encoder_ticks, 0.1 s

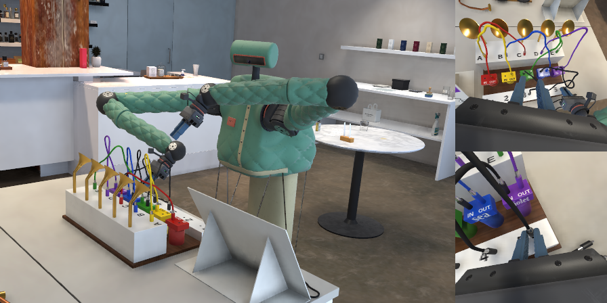R joints 89 35 -111 134 -148 94 -64, 627 -68 91, 70 -12 -70, -17 -98 0, 12. L joints 129 57 -115 136 -108 60 -113, 647 167 365, 61 -23 -76, -34 -94 0, 23. Torso joints 612. Base. Camera 1754 1642 780, -66 -71 -25, -74 67 6
3060,2441,781,3572,360,3122,1319,12,3511,2695,735,3599,819,2728,760,23,612,0,0,2048

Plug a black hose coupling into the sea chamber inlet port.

3054,2435,773,3572,340,3129,1326,0,3511,2695,735,3599,819,2728,760,23,612,0,0,2048
